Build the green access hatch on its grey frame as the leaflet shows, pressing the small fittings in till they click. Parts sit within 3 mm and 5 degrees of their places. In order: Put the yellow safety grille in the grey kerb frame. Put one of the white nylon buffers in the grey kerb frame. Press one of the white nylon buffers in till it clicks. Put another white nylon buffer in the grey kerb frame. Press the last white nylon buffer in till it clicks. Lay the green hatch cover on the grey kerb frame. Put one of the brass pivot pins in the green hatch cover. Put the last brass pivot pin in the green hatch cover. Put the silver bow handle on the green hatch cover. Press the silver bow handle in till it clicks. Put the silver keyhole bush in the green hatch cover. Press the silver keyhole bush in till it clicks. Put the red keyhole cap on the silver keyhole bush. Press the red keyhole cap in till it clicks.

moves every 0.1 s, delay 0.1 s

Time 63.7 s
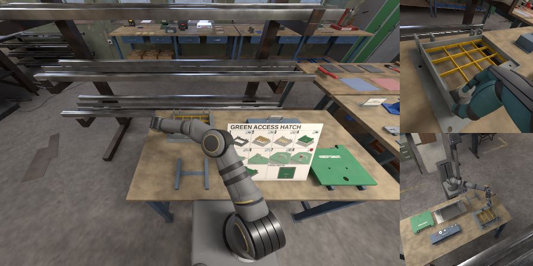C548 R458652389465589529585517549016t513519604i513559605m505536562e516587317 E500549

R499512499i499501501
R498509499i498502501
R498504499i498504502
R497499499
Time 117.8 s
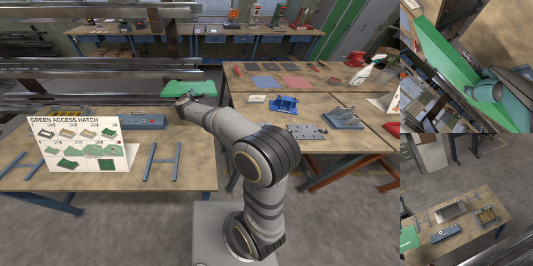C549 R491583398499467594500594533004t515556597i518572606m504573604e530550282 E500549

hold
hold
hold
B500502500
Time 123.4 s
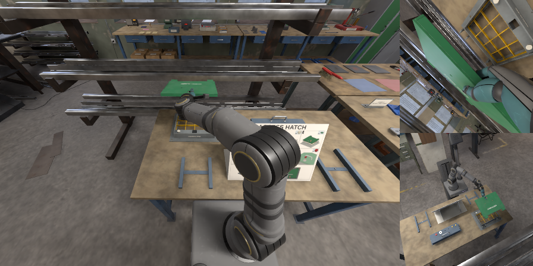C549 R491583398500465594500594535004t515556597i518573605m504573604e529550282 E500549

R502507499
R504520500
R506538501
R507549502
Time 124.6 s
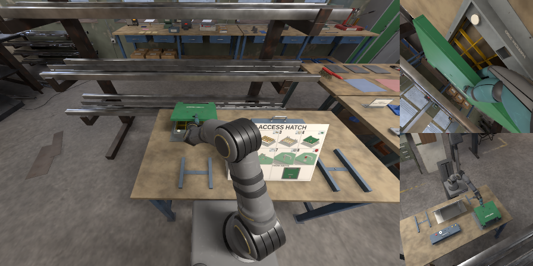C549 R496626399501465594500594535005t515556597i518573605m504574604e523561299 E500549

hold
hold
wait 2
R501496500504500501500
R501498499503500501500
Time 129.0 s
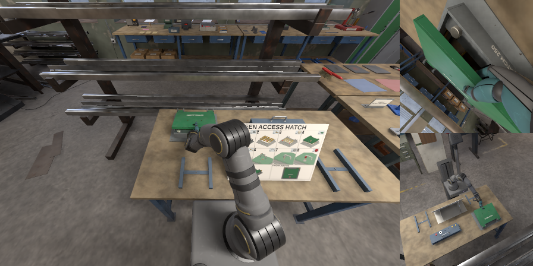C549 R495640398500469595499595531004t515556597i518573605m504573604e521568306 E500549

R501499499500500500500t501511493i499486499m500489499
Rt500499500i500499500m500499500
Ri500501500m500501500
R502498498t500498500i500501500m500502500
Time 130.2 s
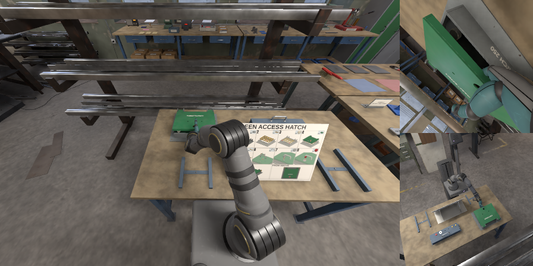C548 R496641398501466594500594534065t513514605i517591603m503592605e520568307 E500549

R501497495498501500500i500499500m500496500
R501496492496500500500t500497500m500495500
R501496489494500500500m500496500
R501496487492500500500i501500499m500496500
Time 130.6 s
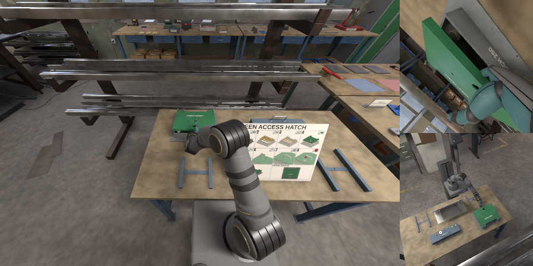C549 R496640396501468595500595532070t513506605i517589604m503588605e520568306 E500549

R501496486492500500500m500497500
R501497485492500500500m500497500
R501500484492500500500
R501502484493500500500
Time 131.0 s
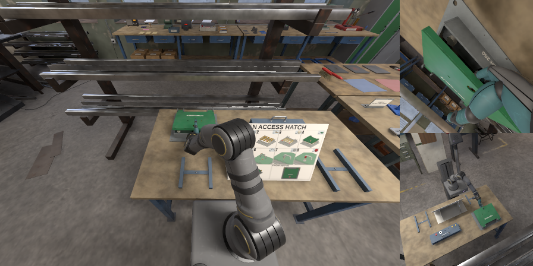C548 R496640392501475597500597525068t513505605i518590604m503581606e522564303 E500549

R501503486494500500500m500503499
R501501488495500500500
R501501489i500497501
R501501490m500503500
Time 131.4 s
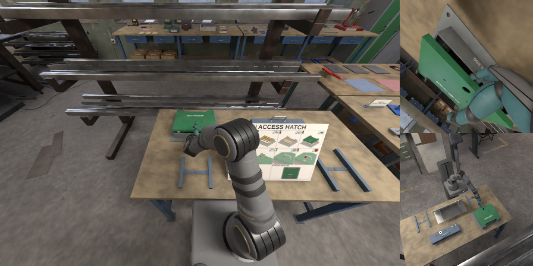C548 R496641387501482598500598518069t513505605i518592603m503582605e522561301 E500549

R501501491e496497495
R501502491498500499500i500496502e496498495
R501503492
R501502494497500500500
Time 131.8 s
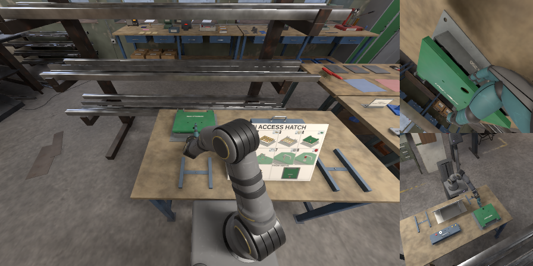C548 R496642385501483599500599517071t513505605i518590604m503586605e522561299 E500549

R501504494493500500500
R501504493490500500500i500497501m500498499
R501503491486500500500
R501501489484500500500m501497500
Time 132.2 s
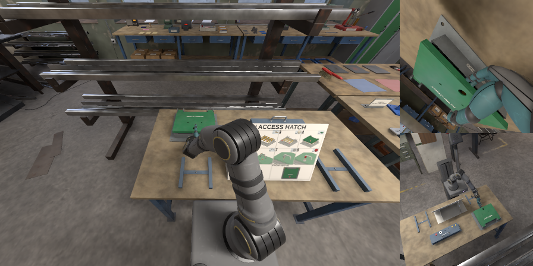C548 R496643384501490599501599510068t513505605i518586605m503586605e522560298 E500549

R500495484485500501500i500501500
R500492477486500501500m500497501
R500489472489500501500i500501500m500497501
R500487470492500500500i500499500m499496500
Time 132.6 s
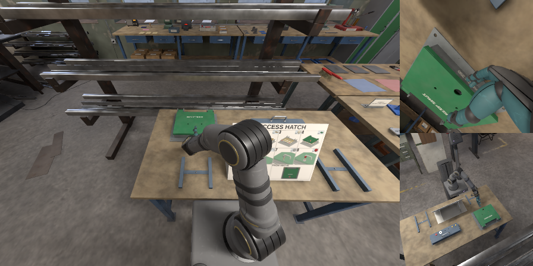C548 R496643378501507600500600493068t513505605i518588605m504583605e524556293 E500549

R501488472494500500500i500497501m500496500
R501490477496500500500i500496501m500495500
R501494486i500496501m500495500
Ri500495500m500495500
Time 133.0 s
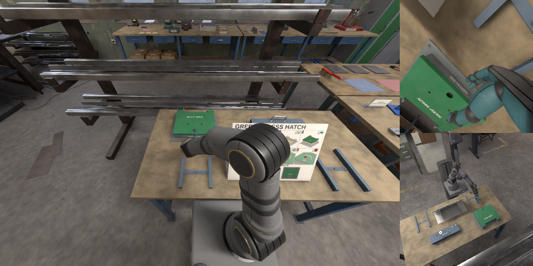C548 R495639369501513599500599487064t513505605i518585606m504578605e527551285 E500549

Ri500496500
Ri500496500
Ri500496500
Ri500496500
Rm500499500
Rt500496500i499503500m500489497
Rt500491500i497508499m500471483
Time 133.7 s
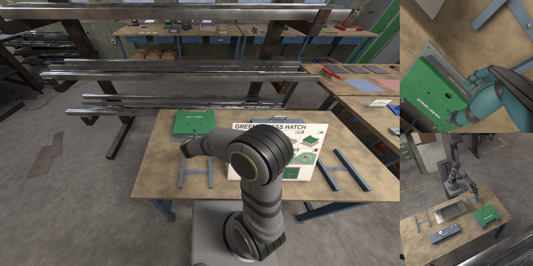C548 R495639368501514599500599486058t513505605i518576606m504574605e528550284 E500549

Rt500487499i496511498m501466468
Rt500488498i496509498m502474464
hold
Rt500496499
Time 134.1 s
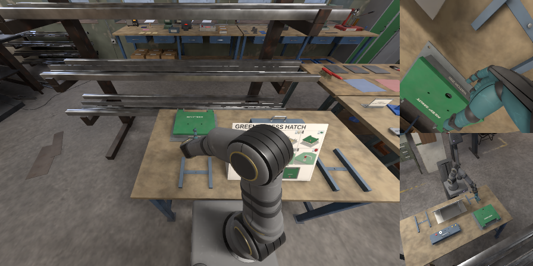C548 R495639368501514599500599486057t513494604i514587604m505539577e528550284 E500549

Rm500499495
Rm500500496
B500501500
B500508500
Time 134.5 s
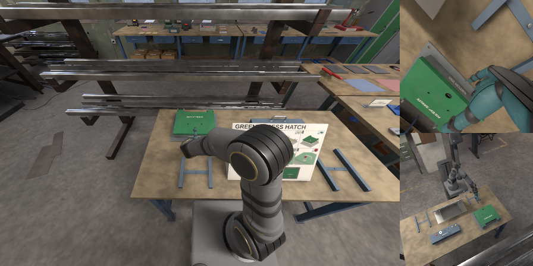C548 R495639368501514599500599486060t513490603i513589604m505536564e528550284 E500549

B501522499
B501537498
B501548498
B502555498
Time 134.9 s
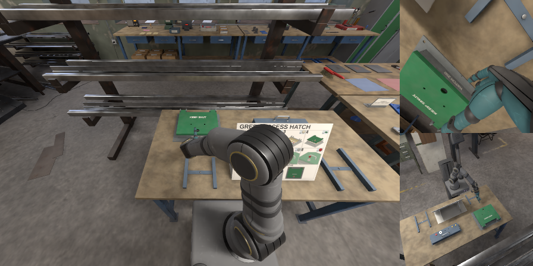C548 R495639368501514599500599486061t513489603i513589604m505536563e527550284 E500549

B502556498
B502552498
B501544498
B501532499
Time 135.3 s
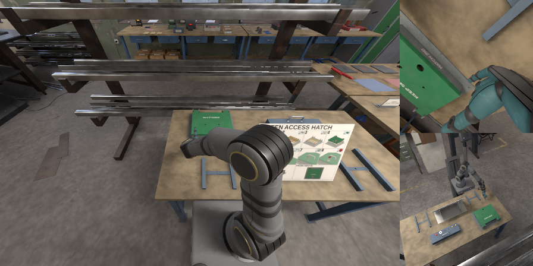C548 R496639368501514599500599486061t513489603i513589604m505536563e528550284 E500549

B500516499
hold
hold
hold
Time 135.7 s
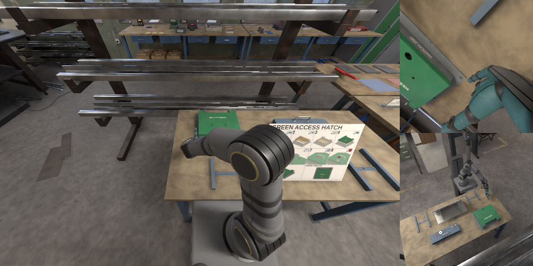C548 R496639368501514599500599486061t513489603i513589604m505536563e528550284 E500549

hold
hold
hold
hold
R504500501499498497500t500504501i500496501
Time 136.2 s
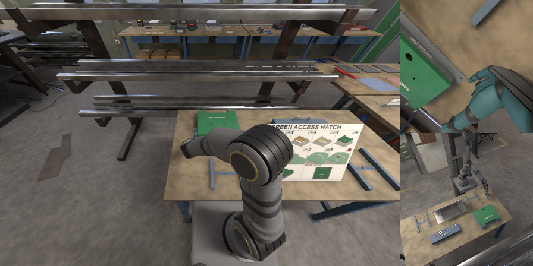C548 R495639368501514599500599486061t513489603i513589604m505536563e528550284 E500549

R506500502499495492500t500512502i500488502
R509500504498491487500t500517501i500483501
R510500504498489483500i500486501
R511500505498487481500t500511500i500489500
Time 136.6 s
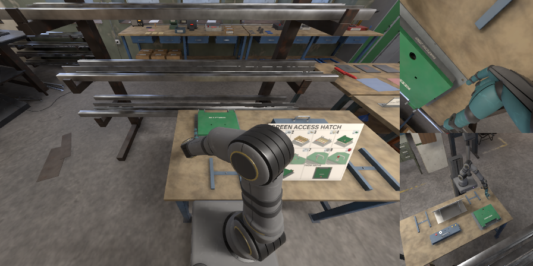C548 R497639368498515599508599485046t513499605i513578605m505536563e528550284 E500549

R512500505497487480500t500511500i500488500
R513500505497487480500i500489500
R512500505497487480500t500505500i500495500
R512500505497486480500t500503500i500497500
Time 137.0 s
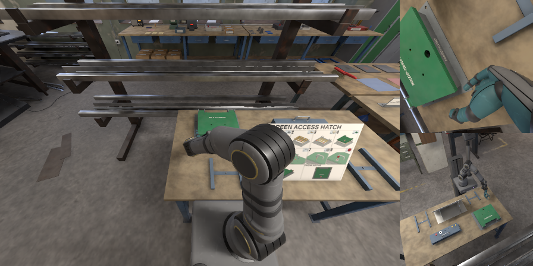C548 R500639370487520597531594485025t513512605i513564605m505536563e529550284 E500549

R512500506497486480500t500503500
R512499506497486480500t500504500
R512499506498487480500t501509498i501490498m500500499
R512499505498487480500t500502500i500499500m500501500
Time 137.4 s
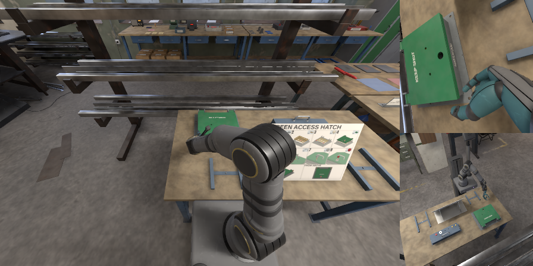C548 R503640371477527593554583489020t513516605i513561606m505536562e529550285 E500549

R511500505497487480500
R511500505497486480500i499505501m500500501
R511500506497486480500
R512500506498486479500
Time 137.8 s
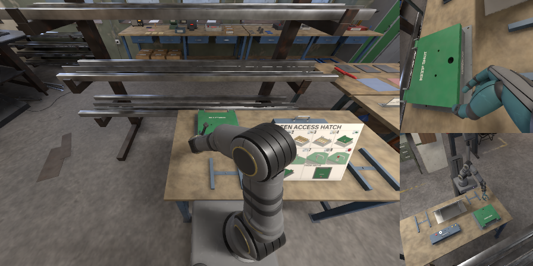C548 R506640373470536588573568497017t513518605i513560605m505537562e529551285 E500549

R512500506498487479500
R511500505497487480500
R511499505497487480500
R511499506497486480500
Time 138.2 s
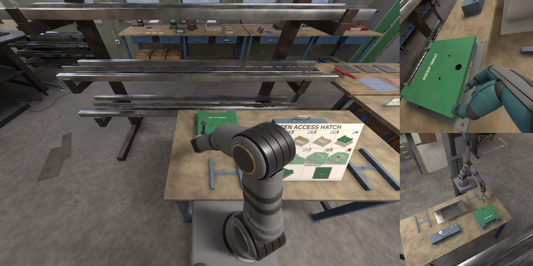C548 R510640374466546582587549508018t513518605i513561606m505536563e530551286 E500549

R511500506497486480500
R511500506497486480500
R510500506498487480500
R510500505498487480500
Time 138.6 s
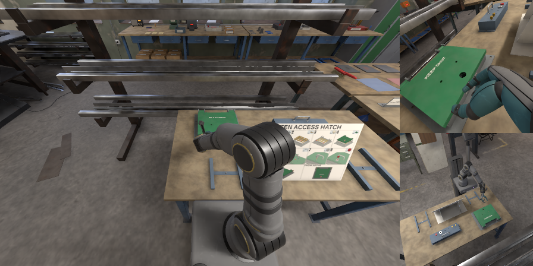C548 R513641376466557574594528521018t513518605i513561606m505536563e530551287 E500549

R510500505498486480500
R510500505497486480500
R510500506497486480500
R510500506497487480500
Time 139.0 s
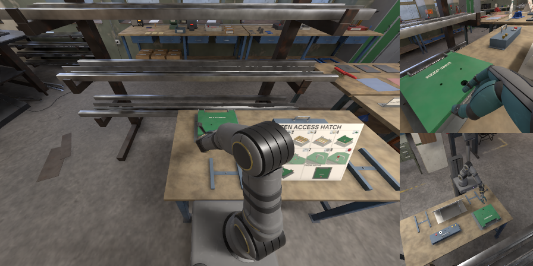C548 R516641377469567568593507535018t513518605i513561606m505536563e530551288 E500549

R510500506498487480500
R510500506498487480500
R509500505497486479500
R509500505497486480500
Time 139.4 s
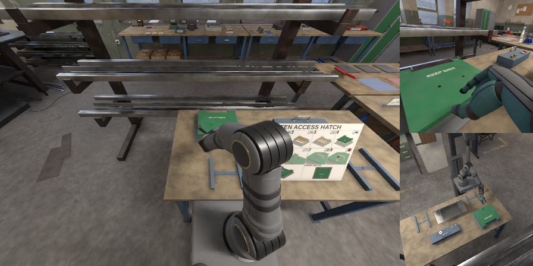C548 R520641379476575561586487549018t513518605i513561606m505536563e530552289 E500549

R510501505497486480500
R510501505497487480500
R510501506498487480500
R509501506498487480500
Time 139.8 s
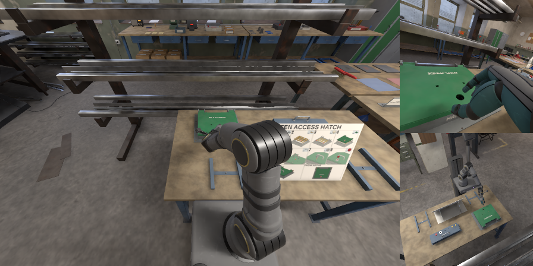C548 R523642380485582555572471563018t513518605i513561606m505536563e530552290 E500549

R509501505498486480500
R509501505497486480500
R510502505497486480500
R509502505497486480500
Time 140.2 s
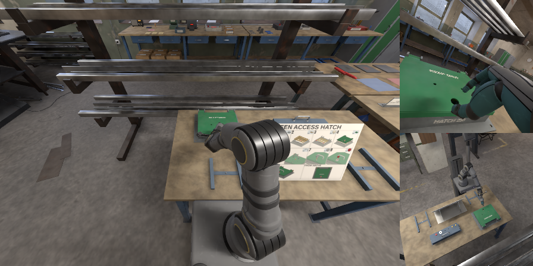C548 R526642382497586551553458574018t513518605i513561606m505536563e530553291 E500549

R509503505498487480500
R508503504498489483500
R507504503498491486500
R505503502499494491500
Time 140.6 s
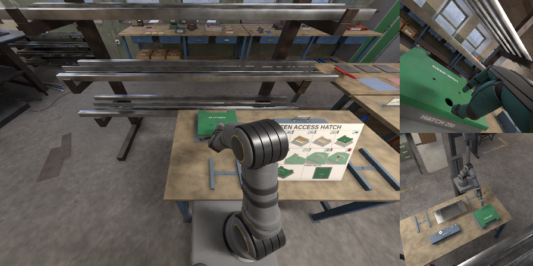C548 R529643383509587549531451582018t513518605i513561606m505536563e530554292 E500549

hold
R501500501
hold
hold
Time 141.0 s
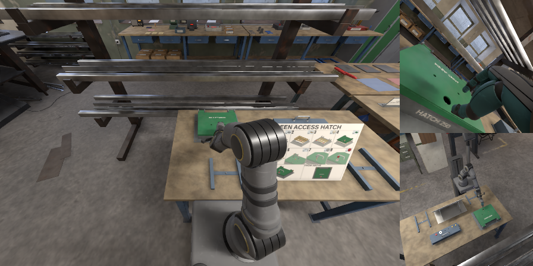C548 R530644384513586549522450584018t513518605i513561606m505536563e530554293 E500549

hold
hold
R500500500
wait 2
R501487500t500501500i500499500
R503472500500501501500
R506454500502503501500
R510442500503505502500
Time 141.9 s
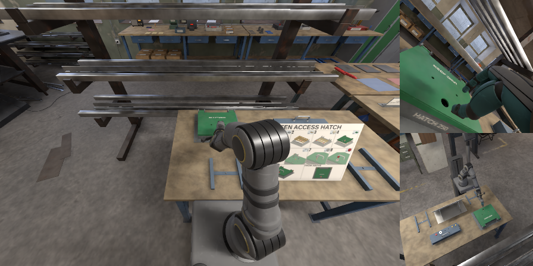C548 R530641384513586549523450583017t513519605i513560606m505536563e531552290 E500549

R516435501505507503500
R522433502507510504500
R529437503510514506500
R535442503512517507500
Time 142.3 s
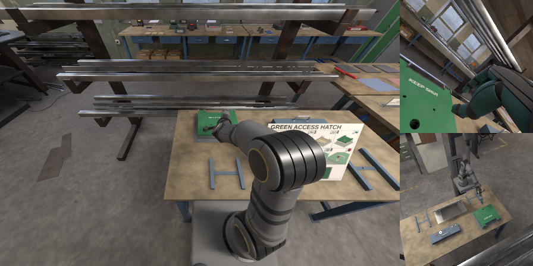C548 R535621384514584552530446579017t513519605i513560606m505536563e536547278 E500549

R539451503513518508500
R540458504513519508500
R540467504513519508500
R540472505513520507500
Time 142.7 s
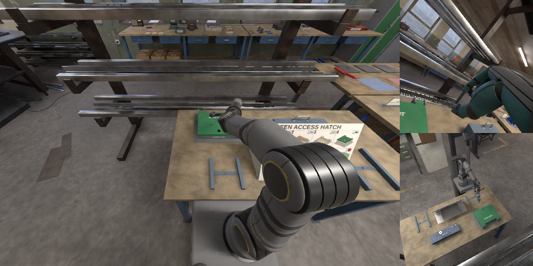C548 R547603385518578560549440563017t513519605i513560606m505536563e539546271 E500549

R540478504514520507500
R540482504514520507500
R540486504514519508500
R540490505514519508500
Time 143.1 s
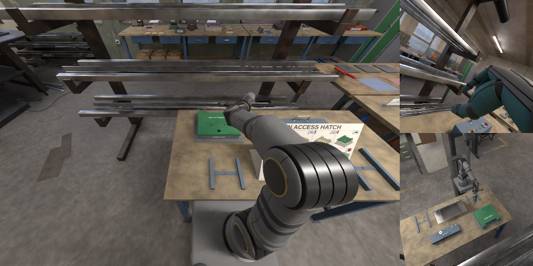C548 R560594387526570567566437540017t513519605i513560606m505536563e539546273 E500549

R540493505514519508500
R540496505514520507500
R540499505513520507500
R540502505513519507500
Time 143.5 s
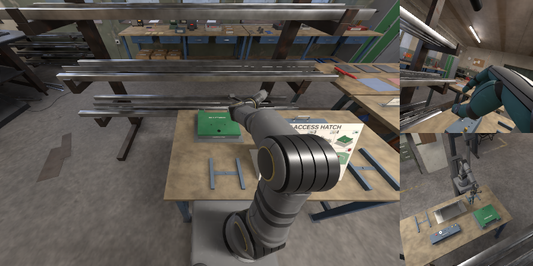C548 R573591388535562570578439514017t513519605i513560606m505536563e538547279 E500549

R540506505513519508500
R540508505514519508500
R540512505514520508500
R539515505514519508500
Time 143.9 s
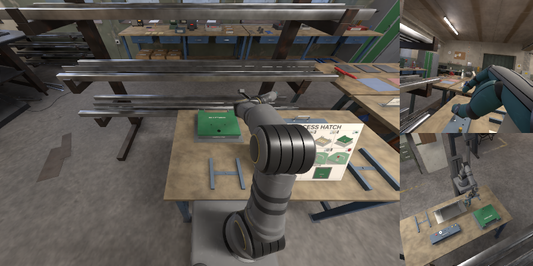C548 R587592390546555570583446487017t513519605i513560606m505536563e538551288 E500549

R540519505513519507500
R539522505513519507500
R540527505513519508500
R539533506514519508500
